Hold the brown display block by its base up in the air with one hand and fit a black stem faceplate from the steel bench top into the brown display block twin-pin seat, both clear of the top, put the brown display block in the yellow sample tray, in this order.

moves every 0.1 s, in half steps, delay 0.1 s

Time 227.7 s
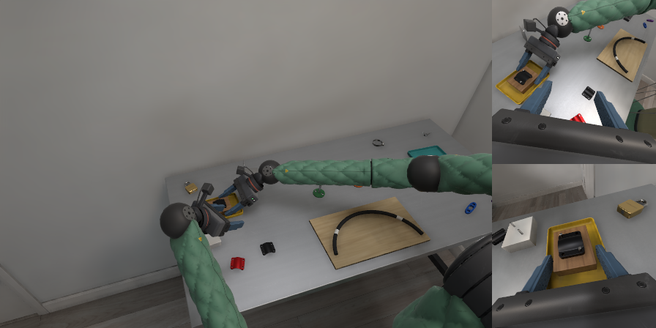C543 R476738444420553472467500594069e639677424 L489697402555563554570500429074e522711274

hold
R506486500
R514478504500500500503
R525460508
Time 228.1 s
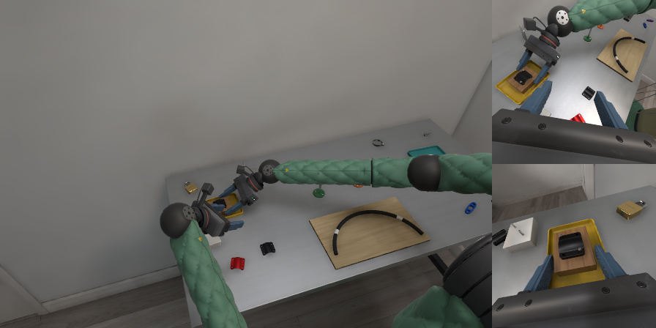C543 R477736444420553472467500594069e640676426 L489697402555563554570500429074e522711274

R535442510500500500512
R551428517
R562422521500500500506 L504496499
R562428521
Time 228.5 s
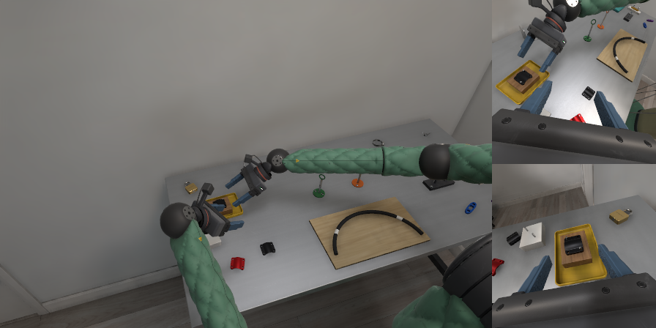C543 R487722448420553473468500595087e654672437 L489697402555563554570500429074e522711274

R554438517
R542452512
R525468505
R513482502
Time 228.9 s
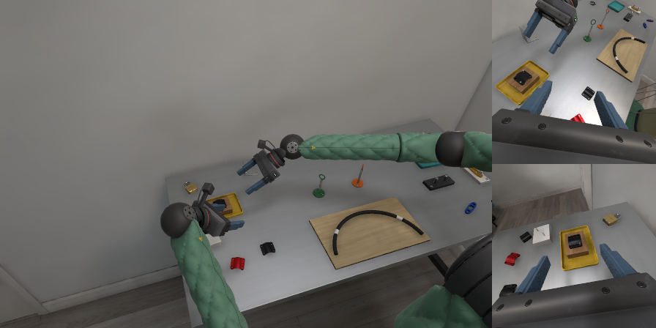C543 R496713451420553472467500595087e664668443 L489697402555563554570500429074e522711274

R506490500500500500503
L502496499
hold
hold
hold
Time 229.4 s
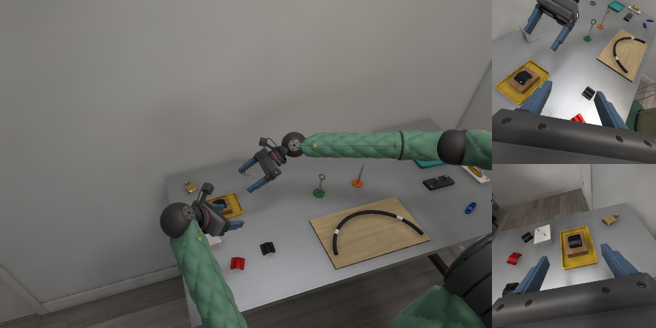C543 R496712451420554472468500595090e665668444 L489697402555563554570500429074e522711274

hold
hold
R500498497
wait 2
R503496497
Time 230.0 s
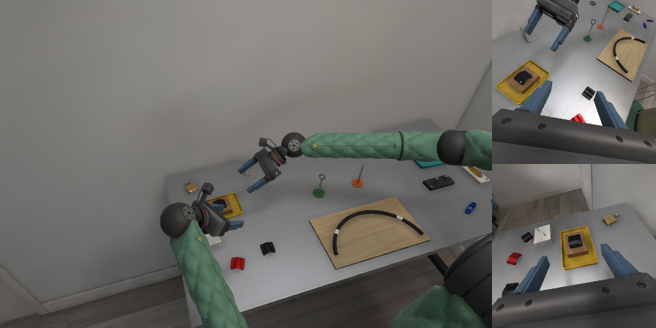C543 R496712451420554472467500595090e664668444 L489697402555563554570500429074e522711274

hold
hold
hold
hold
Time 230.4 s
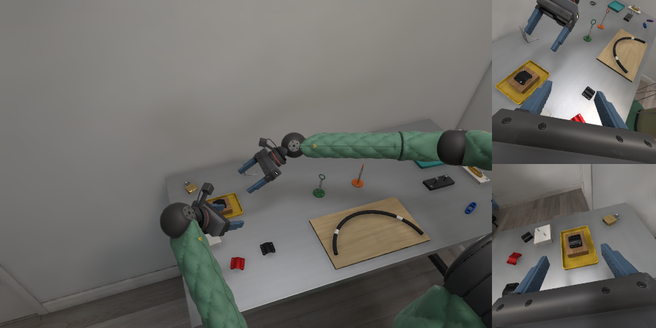C543 R496712451420554472467500595090e664668444 L489697402555563554570500429074e522711274

hold
hold
hold
hold
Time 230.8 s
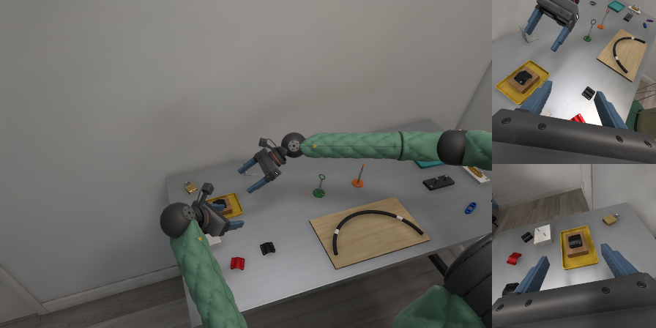C543 R496712451420554472467500595090e664668444 L489697402555563554570500429074e522711274

done
